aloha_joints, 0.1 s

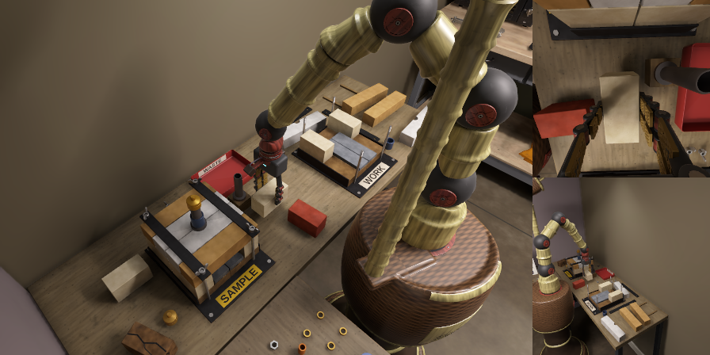R joints -45 3 40 107 0 30 111, 348 313 91, 1 0 -100, 92 40 1, 56. Torso joints 276. Base. Camera -327 612 981, 62 -26 -74, -39 -92 0
[-0.777, 0.051, 0.690, 1.870, -0.003, 0.519, 1.936, 0.42, 0.276, 0.000, 0.000, 0.000]

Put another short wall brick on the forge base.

[-0.711, -0.048, 0.639, 1.924, 0.000, 0.617, 1.764, 0.34, 0.276, 0.000, 0.000, 0.000]
